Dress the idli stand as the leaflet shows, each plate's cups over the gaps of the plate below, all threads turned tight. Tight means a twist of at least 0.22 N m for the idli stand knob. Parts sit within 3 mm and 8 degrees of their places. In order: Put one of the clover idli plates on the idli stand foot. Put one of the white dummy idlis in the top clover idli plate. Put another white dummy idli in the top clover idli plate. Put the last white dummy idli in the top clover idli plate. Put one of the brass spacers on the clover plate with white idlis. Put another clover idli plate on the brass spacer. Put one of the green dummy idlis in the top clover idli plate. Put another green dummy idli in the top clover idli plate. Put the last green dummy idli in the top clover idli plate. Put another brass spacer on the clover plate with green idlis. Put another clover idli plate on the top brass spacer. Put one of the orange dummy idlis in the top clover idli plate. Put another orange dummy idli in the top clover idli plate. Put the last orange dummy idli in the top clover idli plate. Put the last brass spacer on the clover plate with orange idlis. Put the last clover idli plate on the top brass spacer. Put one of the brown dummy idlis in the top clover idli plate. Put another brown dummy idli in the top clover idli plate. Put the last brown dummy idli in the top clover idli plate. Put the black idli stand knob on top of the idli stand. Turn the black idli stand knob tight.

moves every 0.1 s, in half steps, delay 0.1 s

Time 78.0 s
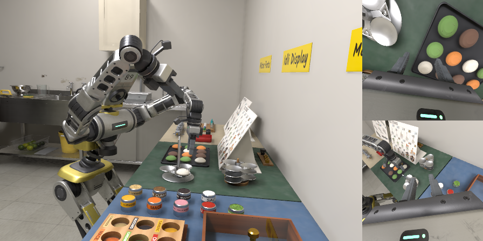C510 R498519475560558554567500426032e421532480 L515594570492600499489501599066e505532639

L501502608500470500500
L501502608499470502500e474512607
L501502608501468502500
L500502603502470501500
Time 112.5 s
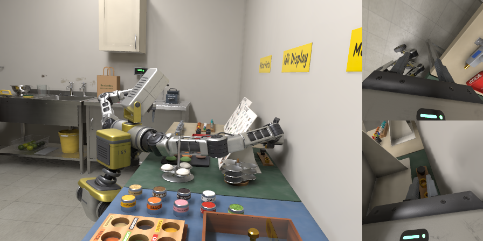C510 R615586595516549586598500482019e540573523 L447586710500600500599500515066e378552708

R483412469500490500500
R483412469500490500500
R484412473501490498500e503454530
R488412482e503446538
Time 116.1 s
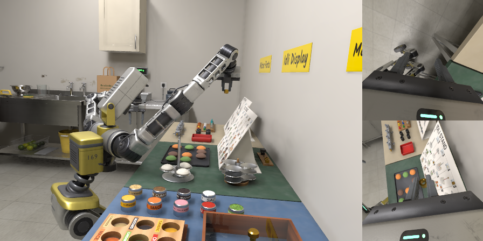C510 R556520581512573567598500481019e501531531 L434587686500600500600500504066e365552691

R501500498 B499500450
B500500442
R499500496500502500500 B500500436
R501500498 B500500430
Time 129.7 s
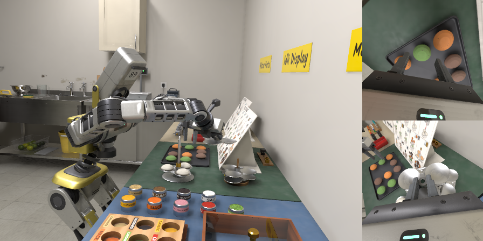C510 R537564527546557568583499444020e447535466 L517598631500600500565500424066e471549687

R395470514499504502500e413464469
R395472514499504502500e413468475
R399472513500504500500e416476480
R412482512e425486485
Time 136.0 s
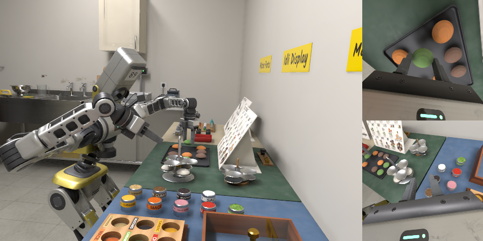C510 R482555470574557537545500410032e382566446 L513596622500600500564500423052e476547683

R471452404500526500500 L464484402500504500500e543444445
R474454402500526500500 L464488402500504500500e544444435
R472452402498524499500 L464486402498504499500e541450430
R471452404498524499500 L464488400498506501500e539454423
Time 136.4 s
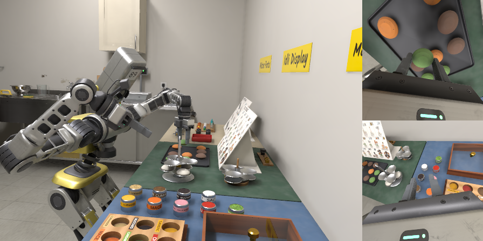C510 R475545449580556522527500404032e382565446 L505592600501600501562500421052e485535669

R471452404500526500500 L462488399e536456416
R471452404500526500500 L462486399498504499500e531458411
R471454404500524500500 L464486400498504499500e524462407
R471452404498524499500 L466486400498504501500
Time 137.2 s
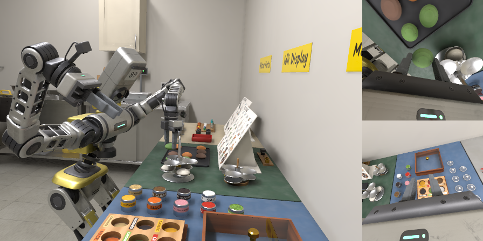C510 R462524406582556492490500401032e389550446 L489587556500600501556501417052e494521627

R458466417498524499500 L475488398498504499500
R465476435498520499500 L490490396498506499500
R480486460498514499500 L510492397498506499500
R492494481 L532494403500504500500
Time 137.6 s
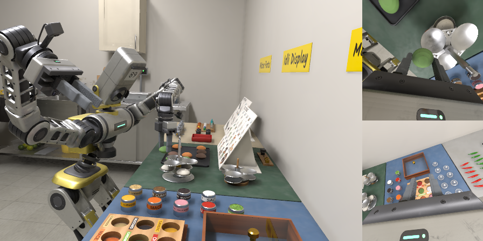C510 R454519393581556481476500403032e392544447 L486585537500600500553500415052e493521611

L540506419500504500500
L537528446
L527538470498502499500
L515534489
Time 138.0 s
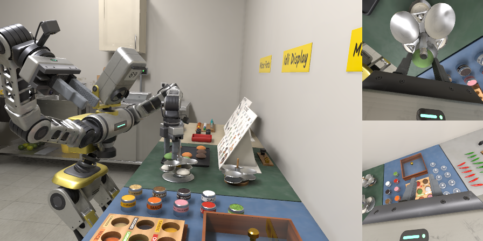C510 R454519391580556479475500403032e393543447 L493588521500600501551501414052e491527594

L504522499
L501510502
hold
hold
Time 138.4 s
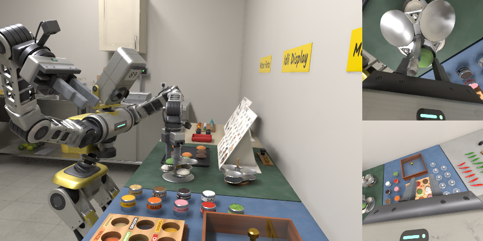C510 R454519391580556479475500403032e393543447 L494592520500600500551500414052e492530592

hold
L500500500500500500514
hold
hold
hold
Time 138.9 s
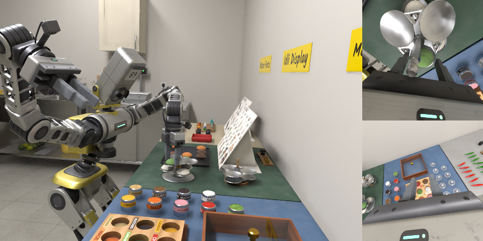C510 R454519391580556479475500403032e393543447 L494592521500600500551500414066e492530592

R492500492500502500500 L500488500
R477498476500506500500 L499466502
R463494461500512500500 L496458514500508500500
R454494455500516500500 L494466531500522500500
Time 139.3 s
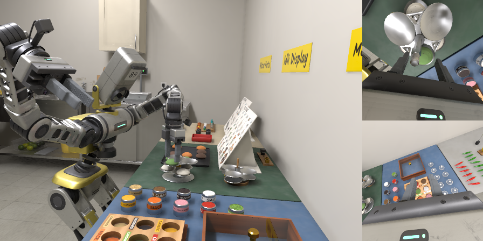C510 R451518388580556476472500404032e393542447 L494587521500600500550500414066e491529593

R459496460500514500500 L494482546500532500500
R472498472500510500500 L493494552500536500500
R485498486 L493500552500536500500
R493500494 L493502552500536500500
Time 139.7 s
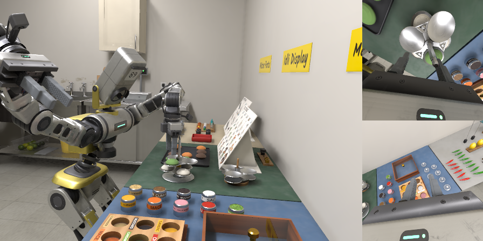C510 R443518380577556470463500407032e394537449 L493584531500600500528500404066e494526602

L493504552500536500500
L495506552500536500500
L498508553502536501500
L499510551502536501500e508504548
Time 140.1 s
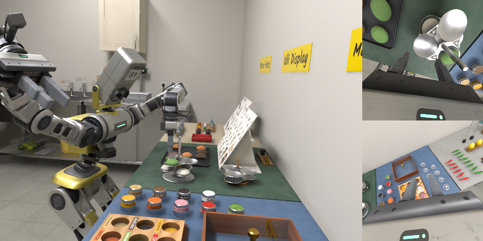C510 R443518380577556469463500407032e394536449 L491585542500600499501499400066e497526613

L499514549500534500500
L501514552500534500500
L503516552502536501500
L501516550502536501500
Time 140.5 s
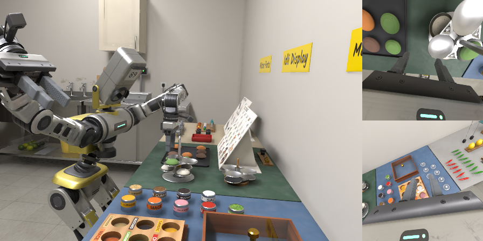C510 R443518380577556469463500407032e394536449 L491588555500600500471500404066e500529627

L501516550500536500500
L501514552500536500500
R500498500 L503514552500536500500
L501516550500534500500
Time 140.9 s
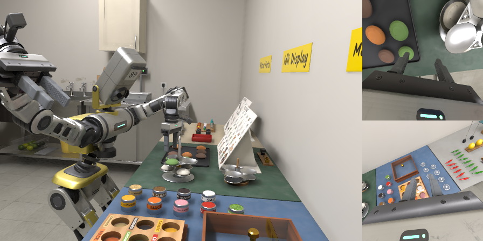C510 R443518380577556470463500407032e394536449 L492591565500600500448500414066e500533636

L501516550500534500500
L502516548502534501500
L502520540502528501500
L502526525500518500500
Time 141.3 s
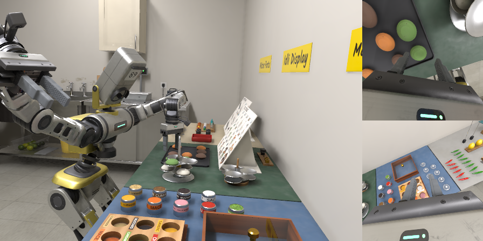C510 R443518380577556469463500407032e394536449 L492595576500600500428500430066e500538647

L499522512500508500500
L499510504
L499502502
L500500500500500500500
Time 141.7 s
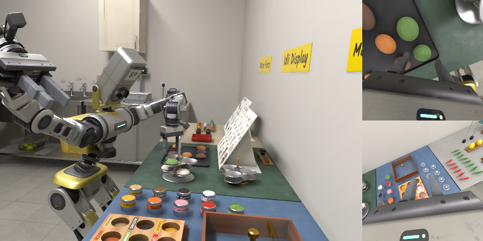C510 R443518380577556469463500407032e394536449 L492598578500600500424500435066e500541650

L500500500
L500510500
L500528500
L499540502e505512497
L500538500e505510497
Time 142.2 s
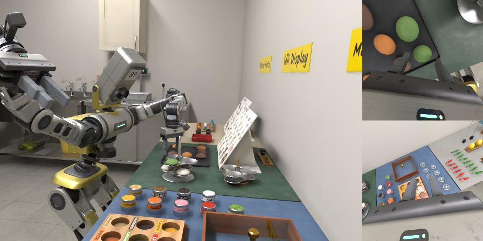C510 R443518380577556469463500407032e394536449 L492601578500600500424500435066e500542650

L500526500
L500512500
hold
hold
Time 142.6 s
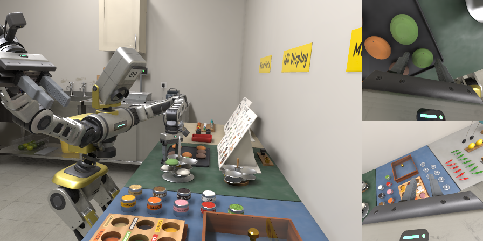C510 R443518380577556469463500407032e394536449 L492607578500600500424500435066e501544650

L500500500500500500494
hold
L500500500500500500494
hold
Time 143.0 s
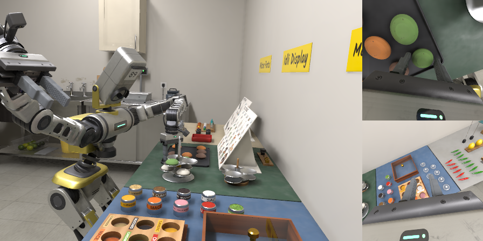C510 R443518380577556469463500407032e394536449 L492607578500600500424500435054e501544650

L500500500500500500494
hold
L500496500500500500494
L500474500
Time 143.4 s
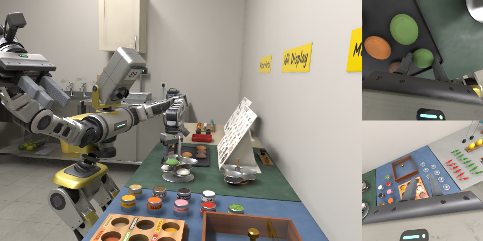C510 R443518380577556469463500407032e394536449 L492607578500600500424500435051e501544650

L502452494500502500500
L505440466500510500500
L509438434500516500500
L511448410500522500500
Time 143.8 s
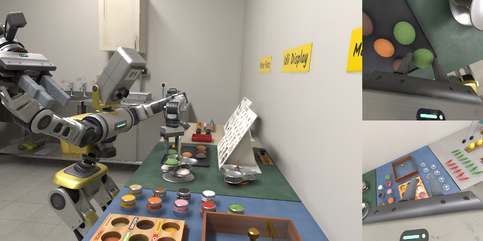C510 R443517380577556469463500407032e394536449 L493597573500600500421500438051e500540647

L512460400500526500500
L513466396500528500500e502480397
L512470400498526499500
L510490416499520498500
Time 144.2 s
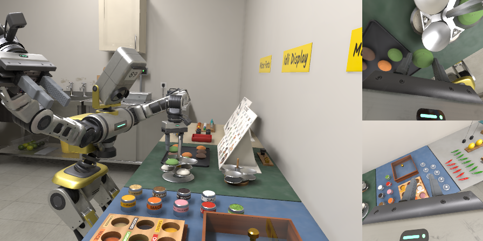C510 R443518380577556469463500407032e394536449 L495588552499600500411499455051e502535626

L508514438499516498500
L505526466
L503528490
L502518501500500500500
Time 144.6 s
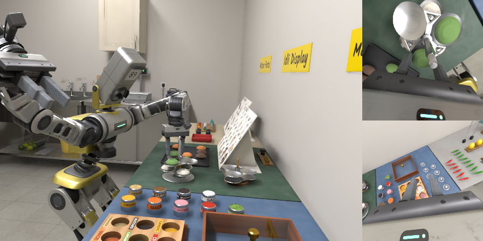C510 R443518380577556469463500407032e394536449 L497591540500600500407500463051e502537613

hold
hold
hold
L500500500500500500514
hold
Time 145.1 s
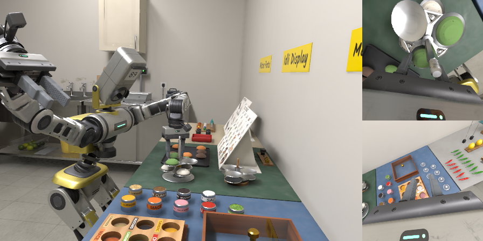C510 R443518380577556469463500407032e394536449 L497592540500600500407500464051e502537612

hold
hold
L499488502
L499468502
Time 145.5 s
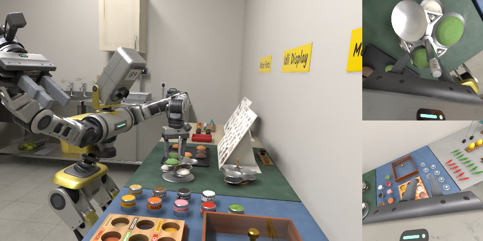C510 R443518380577556469463500407032e394536449 L497591541500600500407500464065e502537613

L503462511500508500500
L509476527500522500500
L515494539500530500500
L517508546500534500500
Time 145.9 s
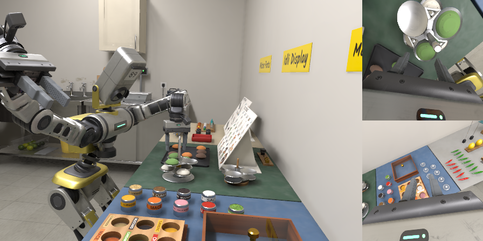C510 R443518380577556469463500407032e394536449 L498586545500600500404500474065e502535615

L517512546500534500500
L517514546500534500500
L517516546500536500500
L517514546500536500500
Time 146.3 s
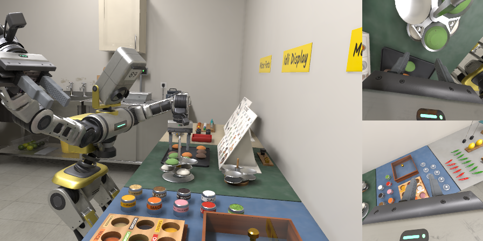C510 R443518380577556469463500407032e394536449 L502589556500600499400500503065e504540628

L517514546500534500500
L517516546502534501500
L517514546502534501500
L517514544500534500500
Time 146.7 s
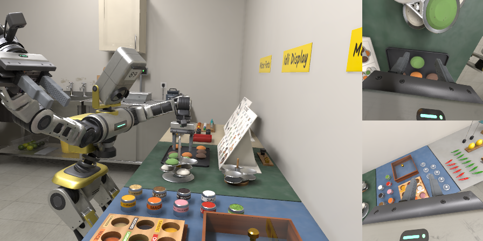C510 R443518380577556469463500407032e394536449 L505592565500600500404500526065e504543636

L517516544500534500500
L516516543500532500500
L512518534500526500500e493512535
L509524521500516500500e494506521
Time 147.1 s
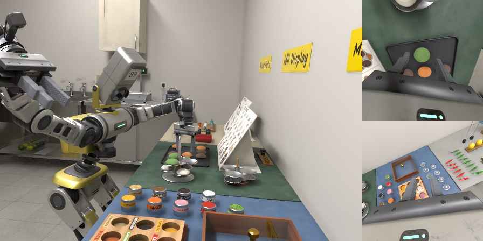C510 R443518380577556469463500407032e394536449 L509595574500600499413500549065e503547645

L505522512500508500500e497506510
Le499504504
hold
L500500500
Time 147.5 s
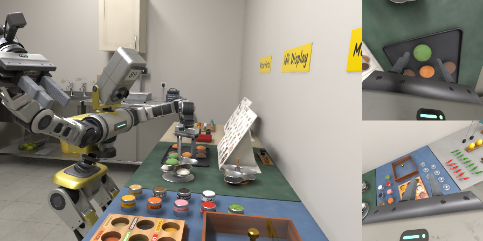C510 R443518380577556469463500407032e394536449 L510598576500600499416500554065e503549648

hold
L500510500
L500528500
L500540500
L500538500
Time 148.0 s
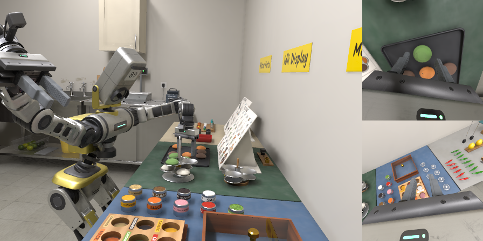C510 R443518380577556469463500407032e394536449 L510601576500600499416500554065e503550648

L501526498
L501512498
hold
hold
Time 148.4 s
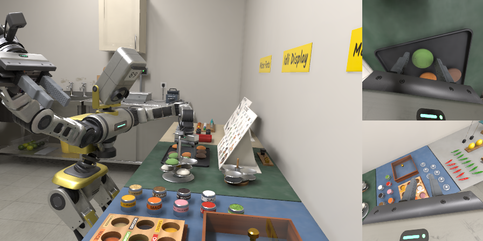C510 R443518380577556469463500407032e394536449 L510607576500600499416500554065e503553648

L500500500500502500494
hold
L500500500500500500494
hold
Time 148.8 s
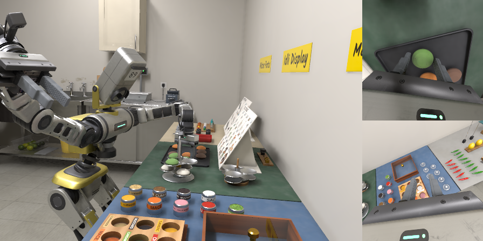C510 R443518380577556469463500407032e394536449 L510607576500600499416500554053e503553648

L500500500502500501494
hold
L500496500500500500500
L500478500
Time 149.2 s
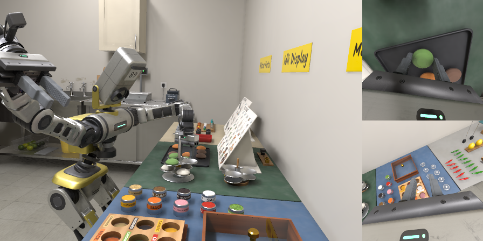C510 R443518380577556469463500407032e394536449 L510607576499600500416499555052e504553648

L501456496500502500494
L500444475500510500500
L502444451500520500500
L504456429500530500500
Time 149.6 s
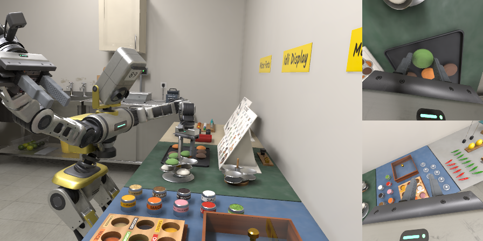C510 R443518380577556469463500407032e394536449 L510596571499600500421500561052e504548642

L503470418500534500500
L503478416501536498500
L505478417499536498500
L505478417498534499500
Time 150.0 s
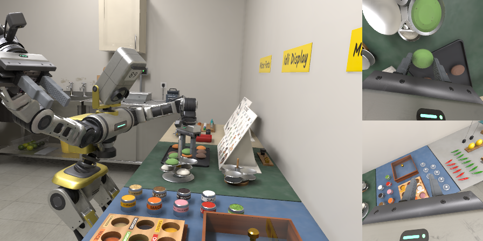C510 R443518380577556469463500407032e394536449 L511591555500600501437499578052e506546628

L503476416498534499500
L503476416500536500500
L502482420500534500500
L502504436498526499500
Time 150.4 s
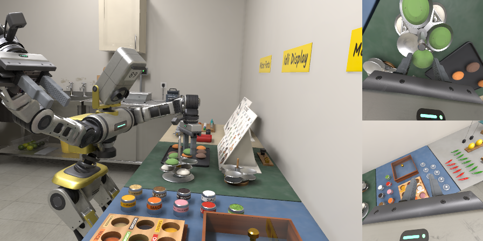C510 R443518380577556469463500407032e394536449 L512586537499600501460499592052e504544609

L503524457498518499500
L504532478
L502528494
L500516500
